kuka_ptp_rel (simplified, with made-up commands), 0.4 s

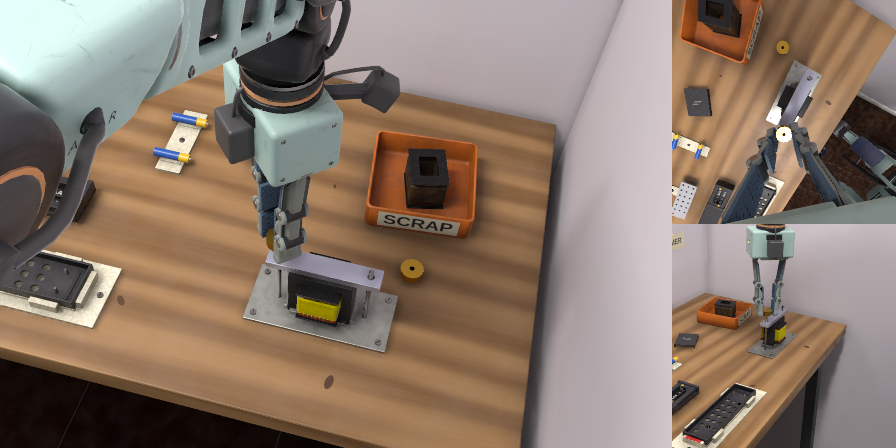R joints 36 30 36 95 -19 62 -137, 528 -84 119, -1 1 -100, -61 -79 0, 22. Torso joints 267. Camera 117 -292 727, 57 21 -79, 41 -91 6

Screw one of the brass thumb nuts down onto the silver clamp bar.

PTP_REL {A1 -0.24, A2 0.70, A3 -0.35, A4 0.62, A5 -0.49, A6 -1.22, A7 0.35}
GRIP(16.7)
